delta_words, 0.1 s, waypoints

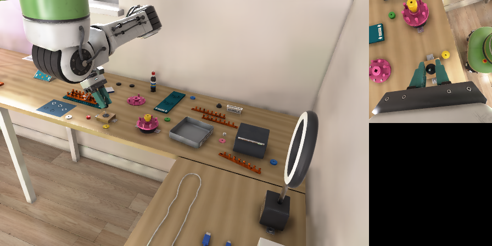R -296 604 1038, 48 85 -22, -42 0 -91, 26. Base. Camera 684, 4 55 84, 100 -7 0

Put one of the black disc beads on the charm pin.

R down 18 near 1 tipleft 1 close 26 B500500500
